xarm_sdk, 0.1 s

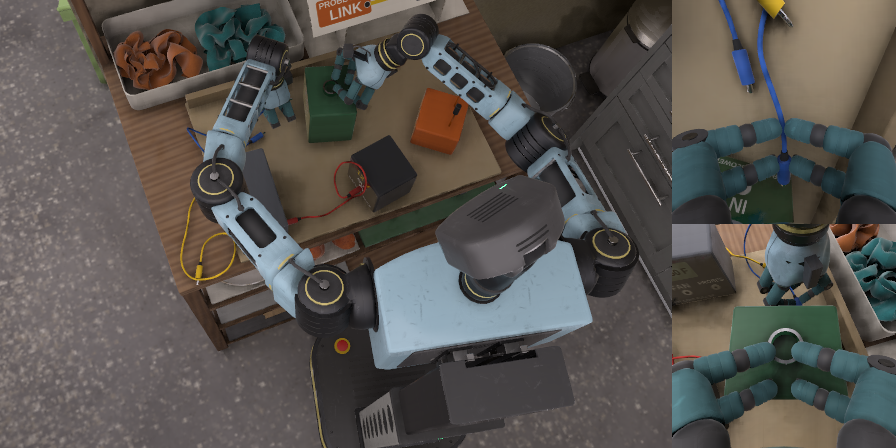R 559 125 1030, 3 64 -77, 100 -4 0, 11, tips 18 -14 109, 19 14 109, -19 14 108, -19 -14 108. L 584 259 918, 0 -3 -100, 94 33 -1, 0, tips 19 7 109, 19 -9 109, -19 -11 108, -19 11 108. Base. Camera -154 327 2285, 31 -11 -94, -16 -99 7
right.set_servo_cartesian([558.6, 124.7, 1030.2, 179.9, -39.5, 87.5])
right.set_gripper_position(86)
right.move_thumb(18.4, -13.8, 109.2)
right.move_index(18.6, 13.7, 109.3)
right.move_middle(-18.6, 13.9, 108.1)
right.move_ring(-18.6, -13.6, 108.1)
left.set_servo_cartesian([583.6, 259.4, 917.9, -179.6, 1.5, 109.4])
left.set_gripper_position(1)
left.move_thumb(18.6, 7.4, 108.7)
left.move_index(18.6, -8.9, 108.6)
left.move_middle(-18.6, -10.8, 108.1)
left.move_ring(-18.6, 11.4, 108.2)
base.move(0.0, 0.0, 0.0)

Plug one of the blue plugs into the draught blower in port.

right.set_servo_cartesian([558.5, 124.6, 1027.7, 180.1, -39.6, 87.7])
right.set_gripper_position(88)
right.move_thumb(18.4, -13.2, 108.4)
right.move_index(18.6, 13.4, 108.8)
right.move_middle(-18.6, 13.4, 108.5)
right.move_ring(-18.6, -13.9, 108.5)
left.set_servo_cartesian([570.8, 252.4, 915.0, -180.2, 2.0, 91.9])
left.set_gripper_position(0)
left.move_thumb(18.6, -0.4, 102.9)
left.move_index(18.6, 2.8, 99.8)
left.move_middle(-18.6, 0.4, 100.3)
left.move_ring(-18.6, 0.9, 100.3)
base.move(0.0, -0.1, 0.0)
